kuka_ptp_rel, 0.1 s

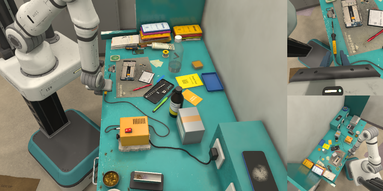R joints -13 44 143 -101 -30 -12, 281 164 50, -31 43 -85, 82 58 0, 32. Torso joints 538. Camera 941 -297 869, -44 50 -74, 75 66 0

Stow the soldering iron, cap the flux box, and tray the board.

PTP_REL {A1 0.06, A2 0.16, A3 -0.03, A4 0.16, A5 0.03, A6 -0.25}
